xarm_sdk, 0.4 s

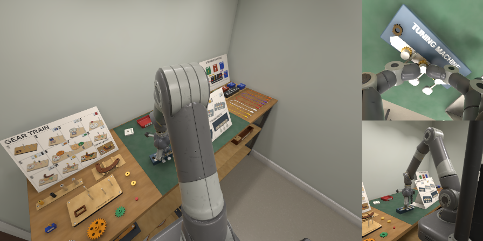R 519 -88 48, 0 1 -100, 63 -78 -1, 7, tips 0 -16 157, 30 104 172, 0 15 160, -30 104 171. Base. Camera 12 112 766, 65 -40 -65, -53 -85 0
arm.set_servo_cartesian([519.4, -87.7, 47.7, -179.7, -0.2, 39.2])
arm.set_gripper_position(42)
arm.move_thumb(0.0, -15.7, 157.0)
arm.move_index(30.3, 103.7, 171.6)
arm.move_middle(0.0, 15.1, 159.6)
arm.move_ring(-30.3, 103.7, 171.4)
base.move(0.0, 0.0, 0.0)

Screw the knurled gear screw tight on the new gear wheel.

arm.set_servo_cartesian([519.2, -87.9, 46.7, -179.9, 0.3, 32.0])
arm.set_gripper_position(82)
arm.move_thumb(0.0, -19.9, 157.0)
arm.move_index(30.3, 107.7, 169.4)
arm.move_middle(0.0, 17.5, 159.5)
arm.move_ring(-30.3, 107.8, 169.1)
